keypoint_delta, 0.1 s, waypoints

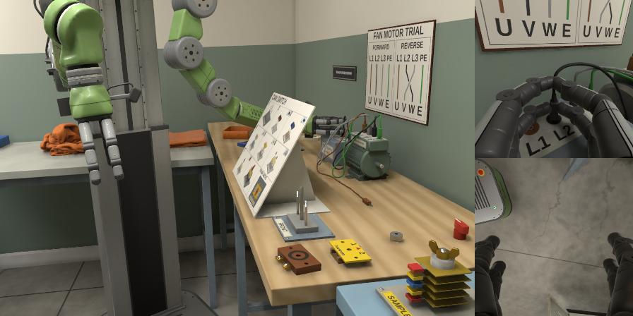R -252 186 712, 9 99 -4, 37 -7 -93, 126, tips 18 -74 147, 18 74 147, -18 74 147, -18 -74 147. L 370 257 1458, 93 0 -37, -37 2 -93, 0, tips 18 3 146, 18 -6 147, -18 -10 145, -18 11 145. Base. Camera 381, -1 24 97, 100 4 0

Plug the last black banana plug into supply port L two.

R500500500r500500500 L500504498494499483508499520t500530505i500484503m500491498r500509498 B500500500
